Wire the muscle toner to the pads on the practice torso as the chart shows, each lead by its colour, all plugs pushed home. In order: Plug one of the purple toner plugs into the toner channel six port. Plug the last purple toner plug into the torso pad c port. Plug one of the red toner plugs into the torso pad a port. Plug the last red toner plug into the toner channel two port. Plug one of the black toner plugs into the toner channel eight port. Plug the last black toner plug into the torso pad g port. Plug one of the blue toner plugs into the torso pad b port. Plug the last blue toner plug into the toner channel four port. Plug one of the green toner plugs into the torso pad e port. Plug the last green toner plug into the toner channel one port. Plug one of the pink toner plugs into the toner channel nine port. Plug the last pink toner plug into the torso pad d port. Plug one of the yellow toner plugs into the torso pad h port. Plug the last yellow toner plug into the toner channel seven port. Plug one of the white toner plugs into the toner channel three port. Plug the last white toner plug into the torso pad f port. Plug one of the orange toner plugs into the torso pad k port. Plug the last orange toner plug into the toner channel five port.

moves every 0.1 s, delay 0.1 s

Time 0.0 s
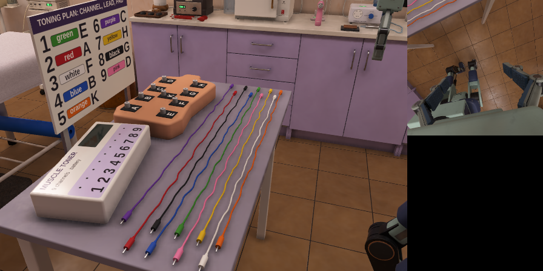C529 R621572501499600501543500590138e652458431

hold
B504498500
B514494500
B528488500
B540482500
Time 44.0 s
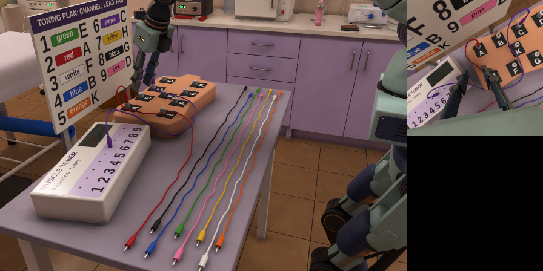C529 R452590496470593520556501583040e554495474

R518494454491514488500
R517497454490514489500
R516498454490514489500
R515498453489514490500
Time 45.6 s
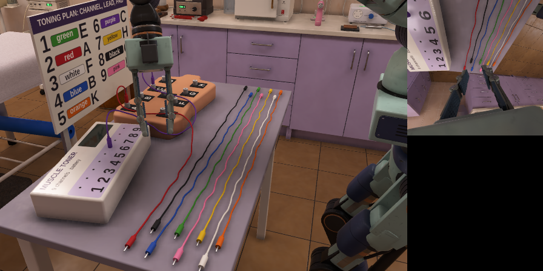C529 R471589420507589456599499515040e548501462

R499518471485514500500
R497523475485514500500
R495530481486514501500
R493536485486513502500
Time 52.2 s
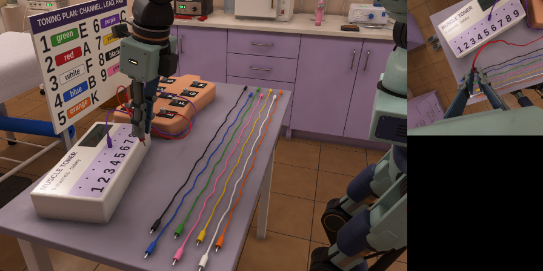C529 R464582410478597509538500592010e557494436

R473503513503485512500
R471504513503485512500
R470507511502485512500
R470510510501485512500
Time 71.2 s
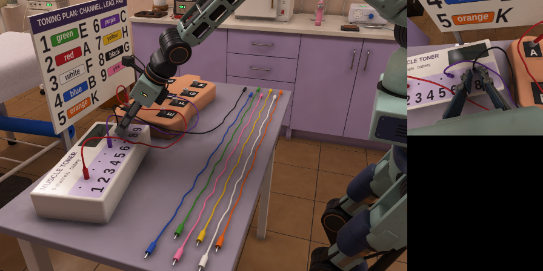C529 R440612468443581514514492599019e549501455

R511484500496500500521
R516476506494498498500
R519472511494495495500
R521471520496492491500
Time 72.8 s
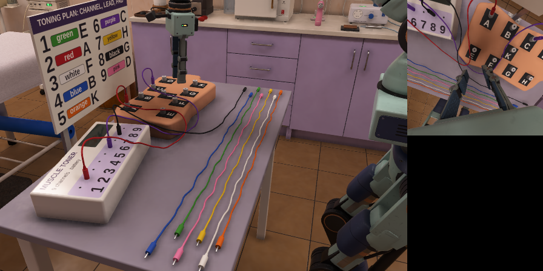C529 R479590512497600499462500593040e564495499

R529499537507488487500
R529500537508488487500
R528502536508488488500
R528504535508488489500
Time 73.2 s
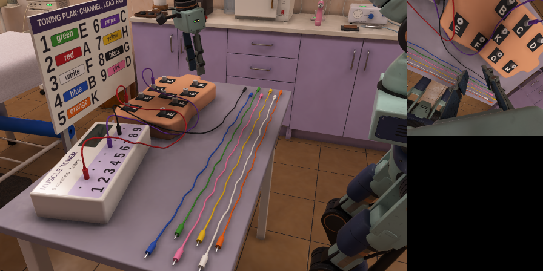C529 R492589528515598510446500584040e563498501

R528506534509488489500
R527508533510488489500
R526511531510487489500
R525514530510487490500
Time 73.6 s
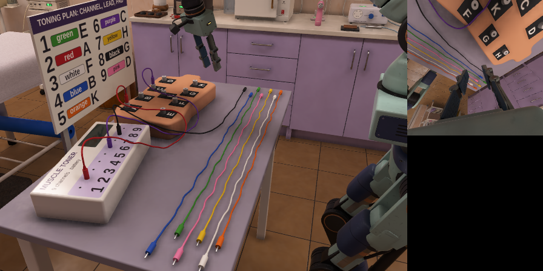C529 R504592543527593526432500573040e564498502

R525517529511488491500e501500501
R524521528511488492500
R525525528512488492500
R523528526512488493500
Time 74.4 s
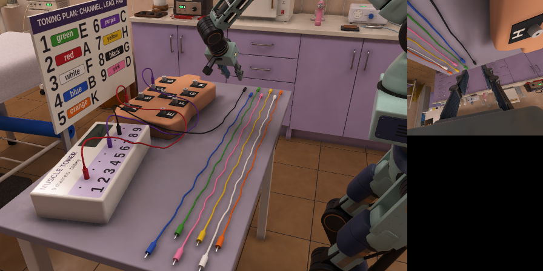C529 R525612568531569565410500543040e560501501

R515527515509492497500e488519500
R510520510506495498500
R506513506503497499500
R502506503
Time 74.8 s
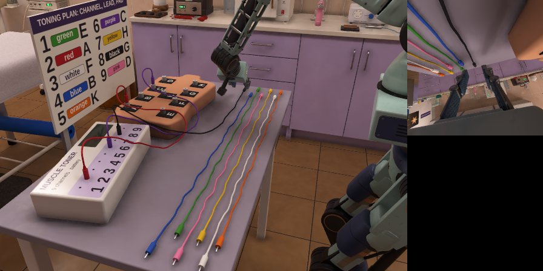C529 R532624574526559577405500532040e555509500

R501502501501499500500
hold
hold
hold
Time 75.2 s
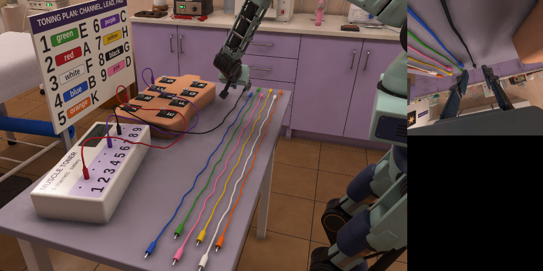C529 R532625575525557578405500530040e554510500

R503503508500501500479
R506506517
R509507523
R508507522
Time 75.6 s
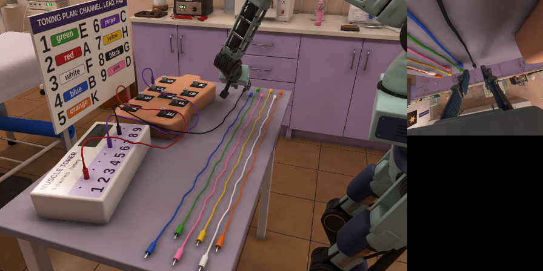C529 R533626579526557578405500531029e555512502

R507508519
R505510516
R503511510
R501510504
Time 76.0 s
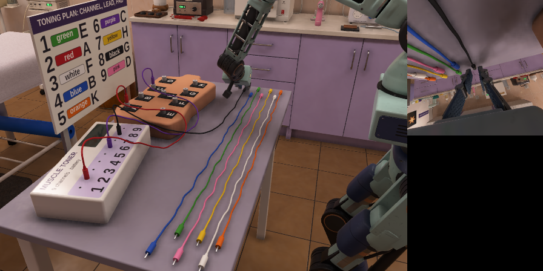C529 R537630587526557578405500531019e555515506

R501507501
hold
hold
R500504500499501500490
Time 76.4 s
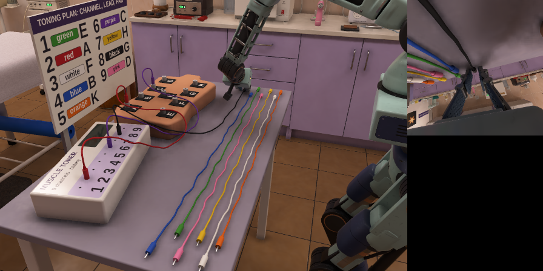C529 R537632588526557578405500531019e555518507

R500504500499501500490
R501504500499500500490
R500503500499499500493
R500503500499500501494
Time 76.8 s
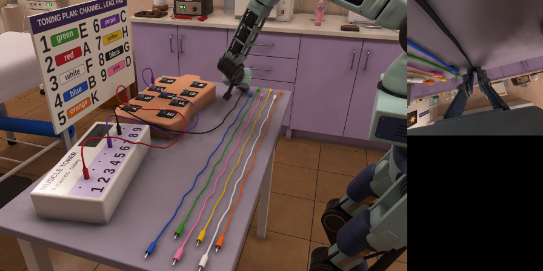C529 R537632589526557578405500532011e555518507

R500503500499500501494
R500503499500500500495
hold
R500503499499500500500
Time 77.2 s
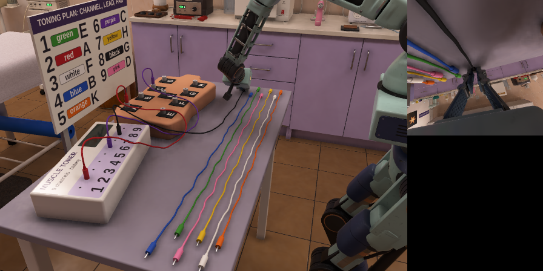C529 R537632589526556578405500532010e555518507

hold
hold
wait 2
R498495498497502501500
R496486497495505502500
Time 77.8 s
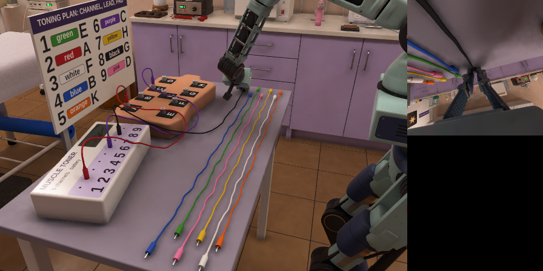C529 R537632589526557578405500532010e555518507

R493476497493508503500
R490474496491510504500
R488474494489512505500
R488474494489513506500
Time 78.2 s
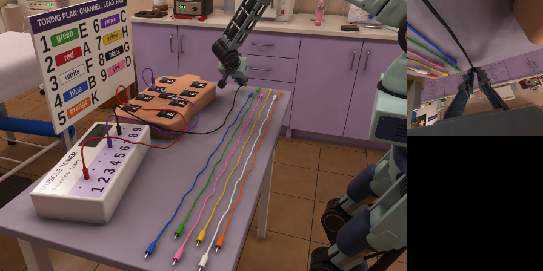C529 R534624587531566569409499541010e560511509

R489473494489514506500
R489473494488514507500
R488474494489514508500
R488475494490514509500
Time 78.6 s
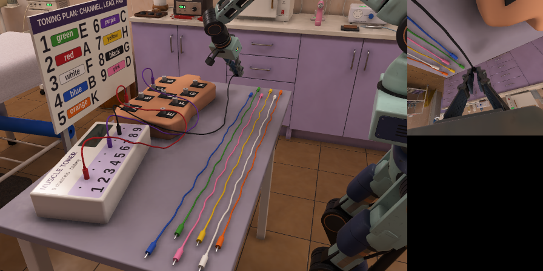C529 R529612584536579550419500559010e566507513

R488475493490514509500e512500511
R489475493490514509500
R490475493491514510500
R490475492492514510500
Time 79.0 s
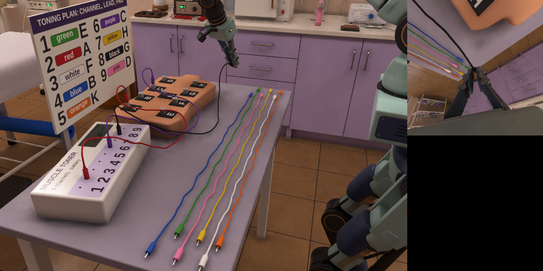C529 R524601581533590530433500574010e570507518

R490476492492514511500
R489477492492514511500
R488478492493514512500
R488480490494513512500
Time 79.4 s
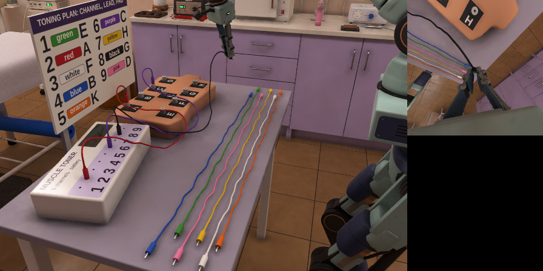C529 R519591577522597513450500587010e574505520

R487482489495513512500
R486485488495514512500
R483487487495514513500
R483490487496514513500
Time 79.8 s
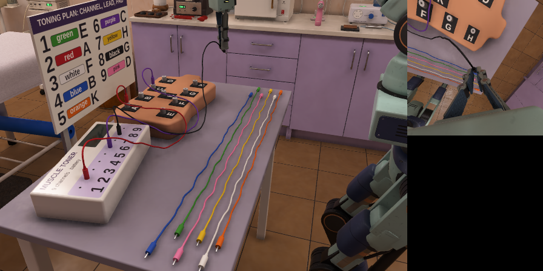C529 R513583573505600502468500595010e580500521

R481492485497514514500
R480496484498514514500
R479499482499513514500
R478501482499513513500
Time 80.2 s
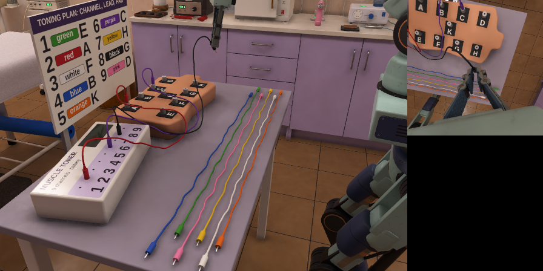C529 R505579566485599499489500599010e586492519

R478503482500513513500
R478505482501514514500
R478507482501514514500
R478510482502513513500
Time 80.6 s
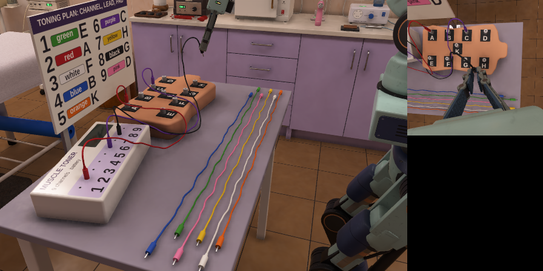C529 R496581558466594504510500600010e590485514

R478516483503513512500
R479521483503512512500
R485527487503509509500
R490532492502506506500
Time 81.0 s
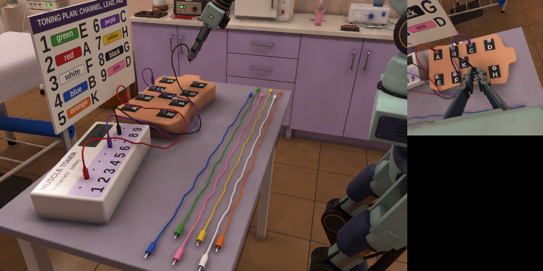C529 R486587551450586515529500596010e588482508

R494533495501503503500
R497531497501502502500
R499522499
R500514500
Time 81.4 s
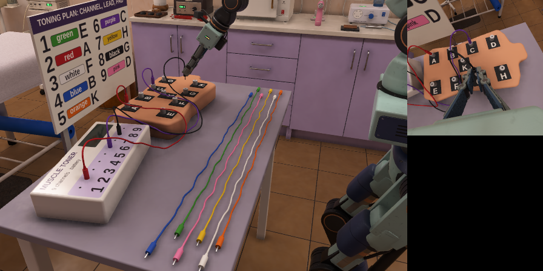C529 R483601549446582520535500594010e581486508

R501506500
R501503500
hold
hold
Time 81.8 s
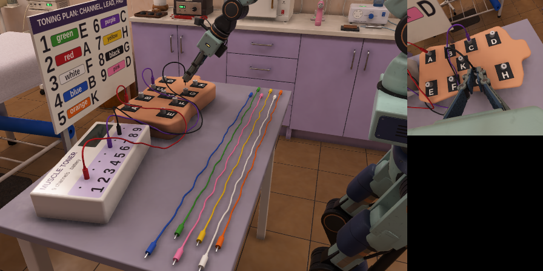C529 R483605549446582520535500594010e579488508

R500500500
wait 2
R500503500
R500505499
R500507499
R500507500
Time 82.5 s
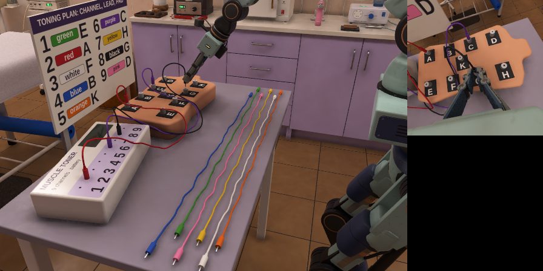C529 R483606548446582520535500594010e578488508

R500508500
R500510500
R501512499
R501515499500500500500
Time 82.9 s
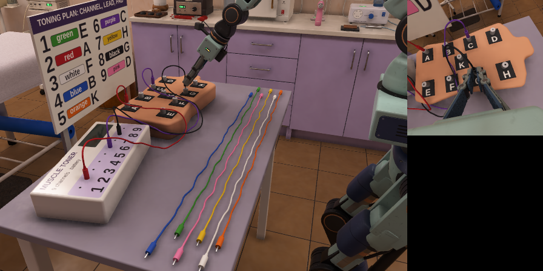C529 R483608548446581520535500594010e577490509

R502515499
R503517499
R503515499
R502512499
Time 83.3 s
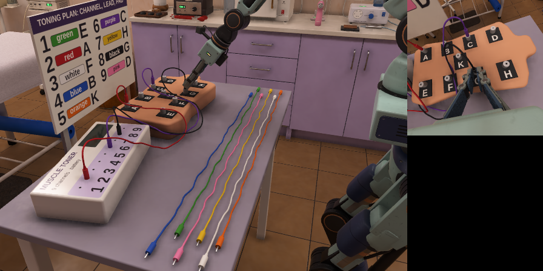C529 R483611548444580521535500594010e576491510

R501508499
R501504500
R500501500
R500500500
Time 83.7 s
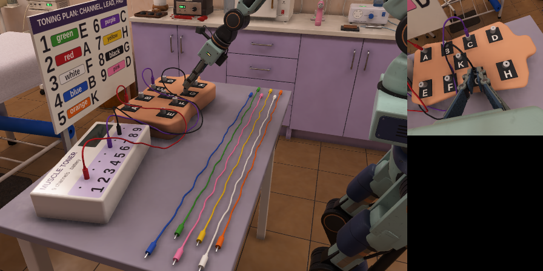C529 R483611548444580521535500594010e577491510

hold
R500500500
hold
hold
R500500500500500500510
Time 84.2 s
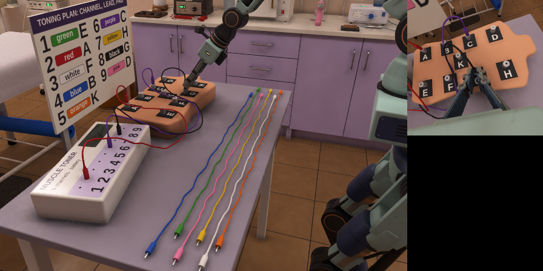C529 R483611548446581520535500594010e576491509

R500500500500500500508
hold
hold
hold
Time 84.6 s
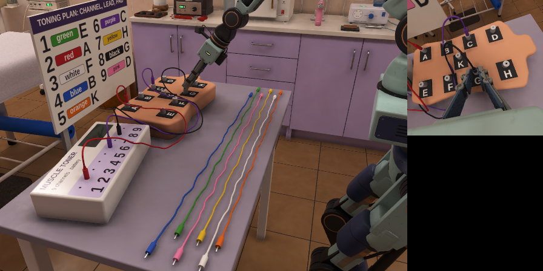C529 R483611548445581520535500594019e576491509

hold
R505492498
R510483497500499499521
R513475498499496497500
R514473500497493493500
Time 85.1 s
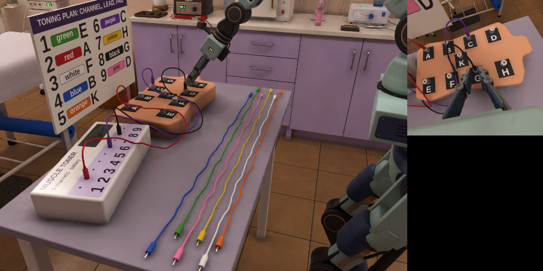C529 R486606547446582520534500594024e579488509

R514473503497490490500
R513475505497488489500
R514480506497487488500
R516483508497487487500
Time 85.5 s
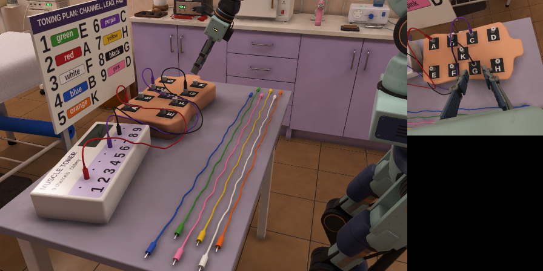C529 R492595549456590509519499598039e588484512

R517487508498486486500e502509511
R518489508499486486500
R519492509500486486500
R520494508500486486500
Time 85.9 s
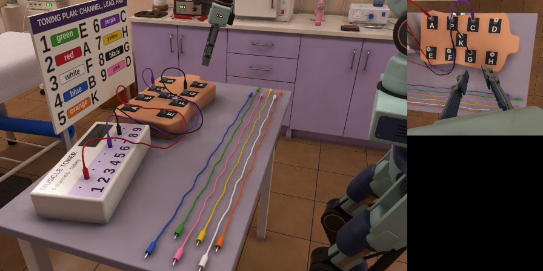C529 R500589552475597500499500600039e590487516

R521496509501487486500
R522498509502487486500
R522499508503486486500
R522500508504486486500
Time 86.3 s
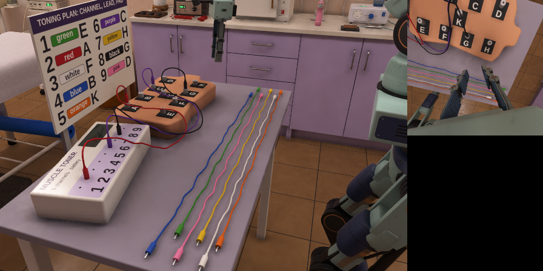C529 R509588556495600499479500598039e586491517

R521502507504486487500
R520503506505487487500
R519506506506487487500
R517508505506486487500
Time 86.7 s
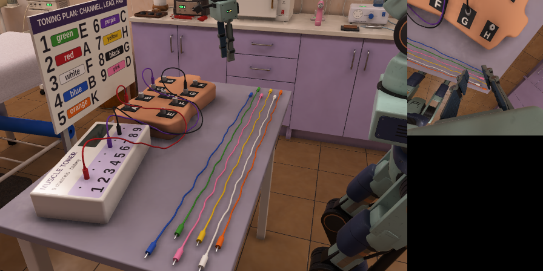C529 R518588559514599507459500591039e582492516

R516510504506486488500
R515512504507486488500
R513515503508486489500
R511518502509486489500
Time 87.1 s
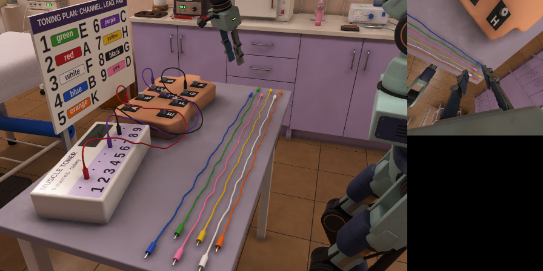C529 R525593561529594521441500581039e578493513

R510520502510487490500
R509521501510487490500
R509523501510486491500
R509524500510486491500e486506492
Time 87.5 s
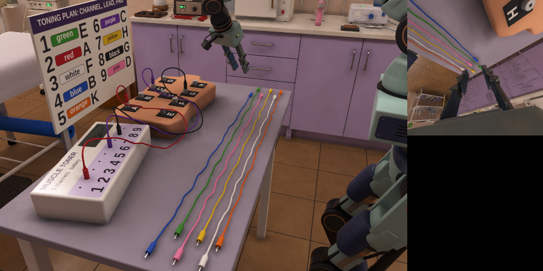C529 R529602561536584540426500567039e572494509

R509524500511486492500e485508492
R508525500511486493500
R508525499512486493500
R508524499512487494500
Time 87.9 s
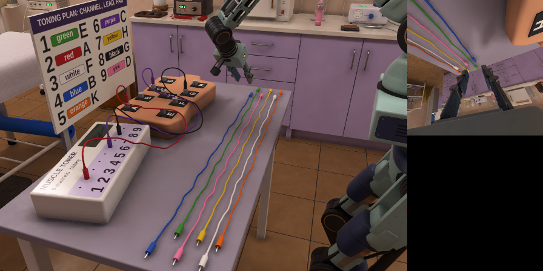C529 R533613562535571561413500550039e566498505

R508524499510489495500
R507523500508491496500
R505517500506493498500
R503511499503496499500
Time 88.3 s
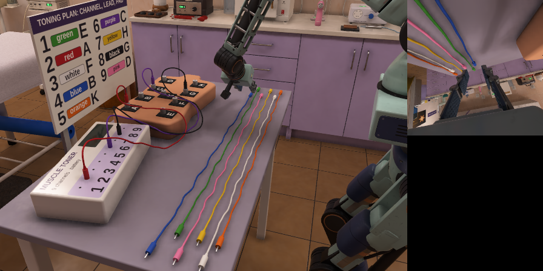C529 R536623562529559575407500536039e557504500

R502505500
R501503500501499500500
hold
hold
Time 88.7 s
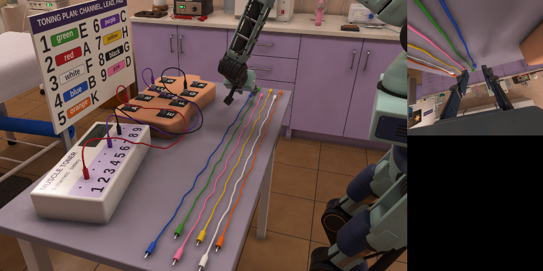C529 R537625561527557577406500533039e555507498

hold
hold
R503502510500501500479
R507504520
R509505525
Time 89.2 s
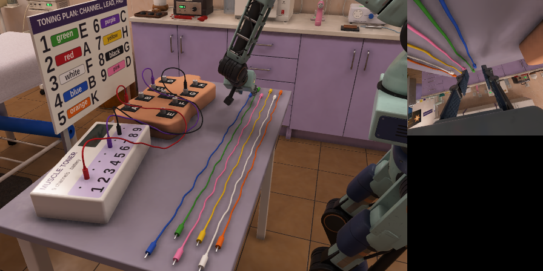C529 R537625563527557577406499534039e555507499

R509506523e506505514
R506509517
R504511512
R499508506500498500500
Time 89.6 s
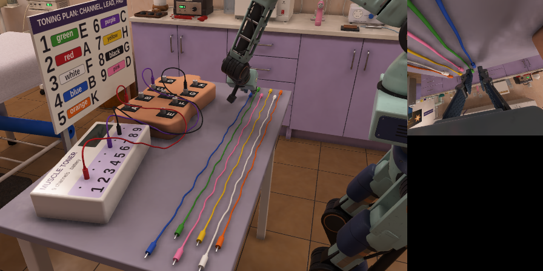C529 R541628572528557577406500534018e557510504

R496504503500496500500
R494500502
R495500502
R497505501
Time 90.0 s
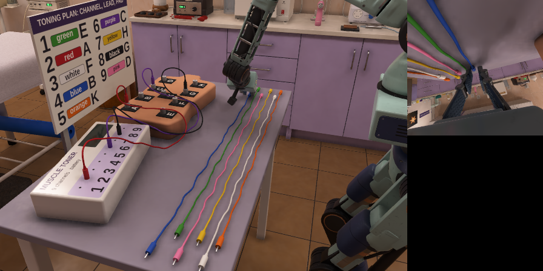C529 R539631574525557578405500531018e556512505

R500508500
R501506500
hold
hold
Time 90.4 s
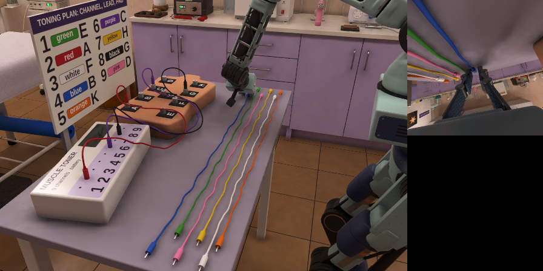C529 R539632575525557578405500531018e555514505

R501503500499500500482
hold
hold
hold
